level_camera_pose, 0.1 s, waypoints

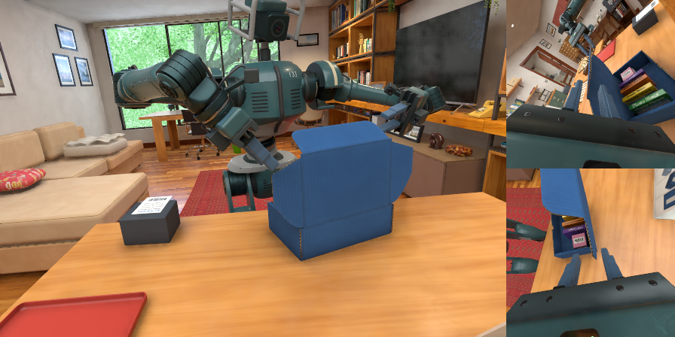R 13 141 520, 60 77 22, 36 -1 -93, 39. L 305 113 685, -82 15 -55, -11 90 42, 30. Base. Camera 377, -2 29 96, 100 7 0
R503535380560577522536499407039 L576528421418515445489590542030 B500500500

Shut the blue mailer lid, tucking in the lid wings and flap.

L579529422415518451500594533030
